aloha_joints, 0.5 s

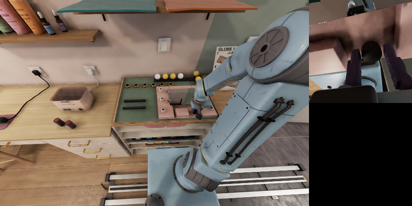R joints 30 11 19 139 -16 36 -15, 361 -71 47, 0 0 -100, 0 -100 0, 33. Torso joints 435. Base. Camera 15 181 576, 62 -3 -79, -4 -100 0
[0.529, 0.192, 0.329, 2.428, -0.278, 0.620, -0.257, 0.46, 0.435, 0.000, 0.000, 0.000]

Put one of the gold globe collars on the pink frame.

[0.400, 0.239, 0.379, 2.217, -0.336, 0.818, -0.195, 0.71, 0.435, 0.000, 0.000, 0.000]
